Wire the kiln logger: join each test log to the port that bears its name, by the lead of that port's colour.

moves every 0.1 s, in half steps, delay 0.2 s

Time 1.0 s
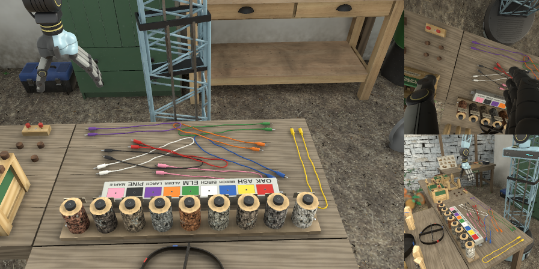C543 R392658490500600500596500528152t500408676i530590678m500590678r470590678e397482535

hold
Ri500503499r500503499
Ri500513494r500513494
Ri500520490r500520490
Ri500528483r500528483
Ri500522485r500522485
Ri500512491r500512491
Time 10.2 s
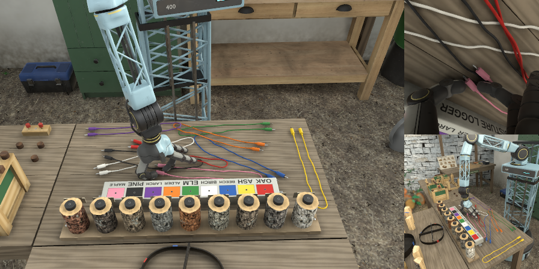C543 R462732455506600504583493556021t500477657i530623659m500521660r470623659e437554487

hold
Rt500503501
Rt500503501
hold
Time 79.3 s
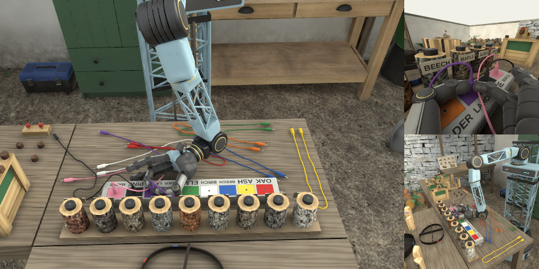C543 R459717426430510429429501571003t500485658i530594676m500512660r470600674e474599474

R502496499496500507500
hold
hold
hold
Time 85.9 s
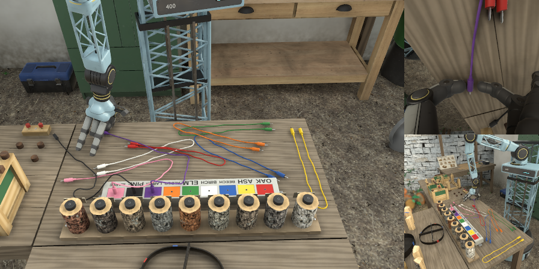C543 R402732507485599498466493406022t500476658i530625657m500521660r470623659e427549493

hold
Rm500499500r500502498
Rt500503501m500496500
Rm500495500
Rt500503501m500495500
Rt500503501m500495500
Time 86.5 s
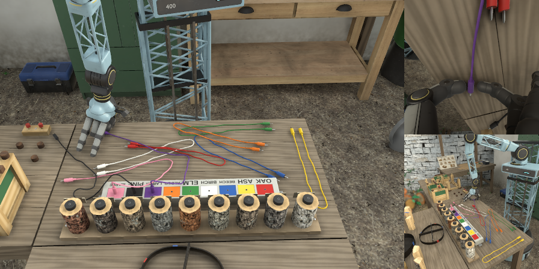C543 R402732507485599499466494406020t500477656i530625657m500521660r470622659e427550492

Rm500495500
Rt500503501m500495500
Rt500503501m500498500
Rt500501500i500499501m500496498
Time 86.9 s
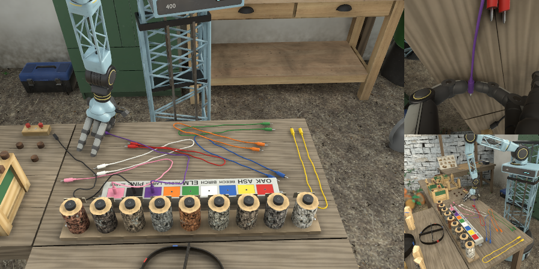C543 R402732507485599499466494406010t500481657i530625657m500514660r470622660e427550492

Rt500508496i500495505m500484490r500499500
Rt500515491i500493506m500473481r500496503
Rt500517489i500493506m500471478r500493505
Rt500515491i500492506m500475482r500495504
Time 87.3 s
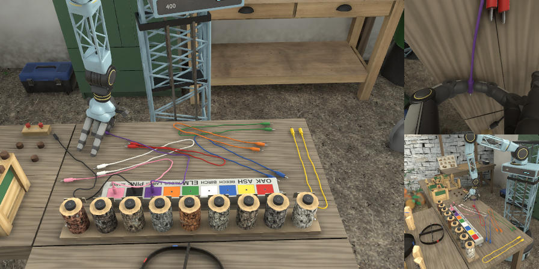C543 R402732507485599498466493406007t500482657i530624657m500513660r470622660e427550492

Rt500517490i500492506m500473481r500497502
Rt500518490i500492506m500472481r500499500
Ri500492505m500472480r500499501
Rt500518489i500492505m500471479r500495503
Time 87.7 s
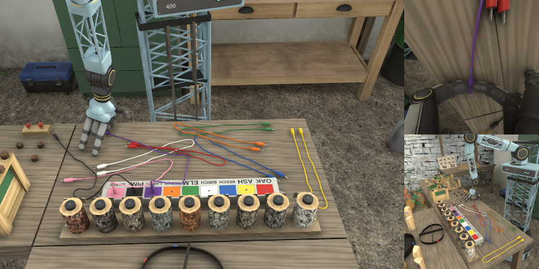C543 R402732507485599498466493406004t500483656i530615665m500511659r470611668e427550492

Rt500519488i500492505m500470478r500494504
Ri500492505r500496503
R501500502i500492505r500497502
R501488502i500492505r500499500
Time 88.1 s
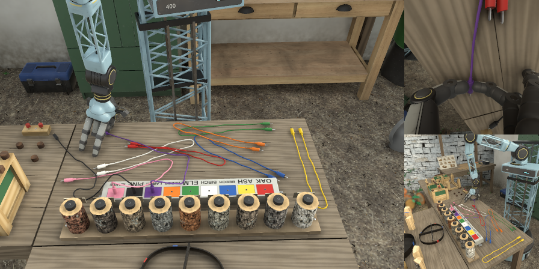C543 R402732507485599497466492406004t500483656i530612667m500511659r470606671e427550492

R501470502i500492505r500502499
R500436500i500492505r500500499
R500404500i500493504r500498501
R501388502498504501500r500501499
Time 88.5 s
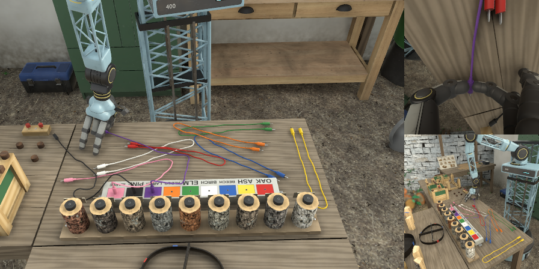C543 R402729507485599497466492406004t500484656i530605671m500511659r470605672e427547493

R501386502495506504500
R501386496489514505500
R503384482479526508500
R504388470468538511500e571410550
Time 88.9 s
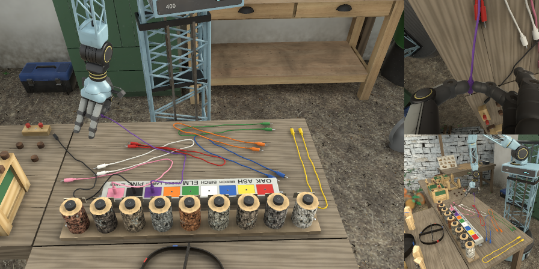C543 R402707507484599496464490407004t500484656i530599675m500511659r470601674e432525504

R506402450458546514500e575432536
R511424430451550512500e562458521
R508446414446550509500
R507466402443548506500
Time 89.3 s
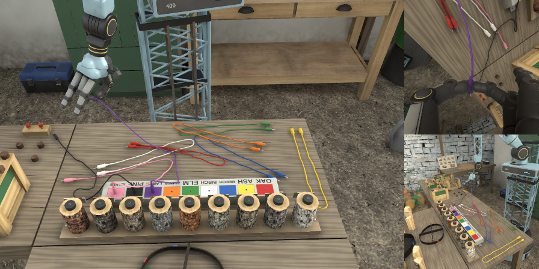C543 R403684500473594480444468424004t500484656i530599675m500511659r470603673e444505516

R509486395442546502500
R510500393439542499500
R510506391436538496500
R512510392434536494500
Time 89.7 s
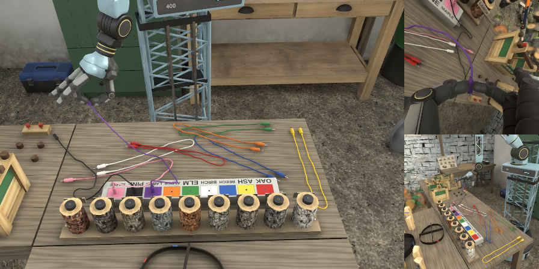C543 R404675480458580457425443467004t500484656i530599675m500511659r470603673e451505513

R510512393433532490500
R510512391432528489500
R510512391429524485500
R510514391428520483500
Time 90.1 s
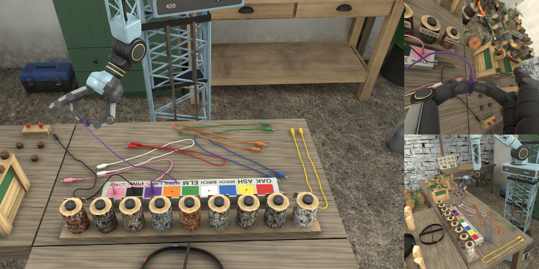C543 R406676459448561440420441510004t500484656i530599675m500511659r470603673e447520501

R508514391428516481500
R507516388432510482500
R505522382439506484500
R501530383450502487500
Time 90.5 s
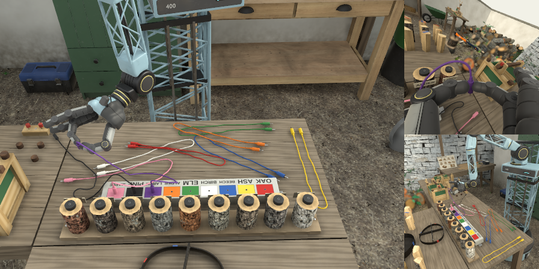C543 R408678432441530425420471552004t500484656i530599675m500511659r470603673e440542491

R494544393469500492500t500520488i500499500m500468476
R486548417484498496500
R485542450
R489530476i500497501
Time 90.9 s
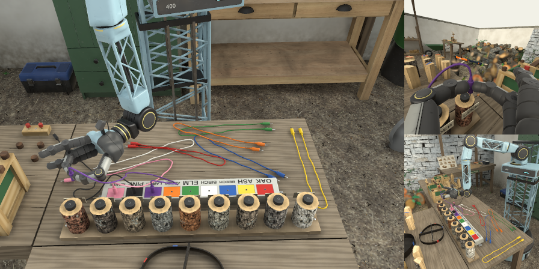C543 R408684408440509421420498560004t500484657i530598675m500511660r470603673e437564484

hold
R498504499
hold
hold
